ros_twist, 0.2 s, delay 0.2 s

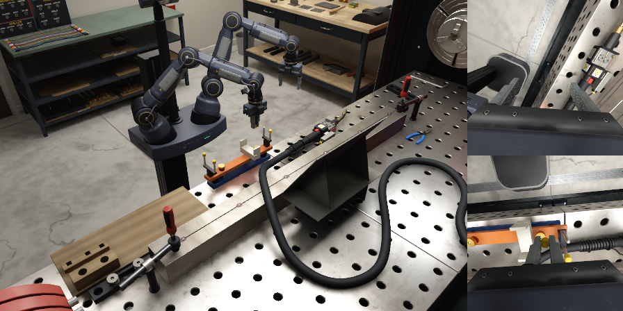R 378 187 1040, 0 -1 -100, 0 100 -1, 14. L 276 528 1100, 1 0 -100, 94 35 1, 92. Base. Camera 1511 -862 1988, -63 51 -59, 64 77 -2

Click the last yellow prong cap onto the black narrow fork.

right_twist: {linear: {x: 0.013, y: 0.050, z: 0.010}, angular: {x: 0.00, y: 0.00, z: 0.00}}
right_gripper: {position: 0.000}
left_twist: {linear: {x: 0.000, y: 0.000, z: 0.000}, angular: {x: 0.00, y: 0.00, z: 0.00}}
left_gripper: {position: 0.092}
cmd_vel: {linear: {x: 0.000, y: 0.000}, angular: {z: 0.00}}
